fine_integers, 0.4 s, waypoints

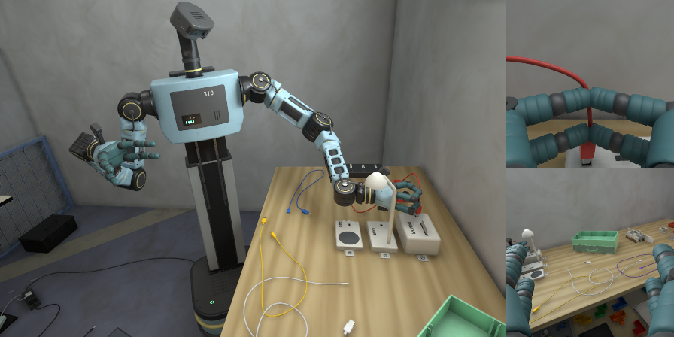R 461 -207 341, 73 68 -6, 67 -73 -11, 112, tips 19 -66 131, 19 66 131, -19 66 131, -19 -66 131. L 609 560 124, 52 85 -1, 85 -52 7, 0, tips 19 5 108, 19 -5 107, -19 -6 109, -19 5 108. Base. Camera 1203 -48 617, -89 17 -43, 24 96 -11
46126,-20675,34127,-18464,-6124,-16642,11170,1857,-6585,13115,1857,6569,13122,-1857,6569,13122,-1857,-6570,13121,60893,55967,12378,-15968,-9703,-16373,0,1857,460,10787,1857,-546,10730,-1857,-603,10871,-1857,502,10826,0,0,0

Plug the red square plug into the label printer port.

46077,-20790,34125,-18485,-6145,-16608,11170,1857,-6583,13117,1857,6567,13123,-1857,6567,13123,-1857,-6567,13123,60864,55836,11292,-15911,-9507,-16498,0,1857,-535,9938,1857,932,9439,-1857,1007,9397,-1857,-1081,9398,5,7,0
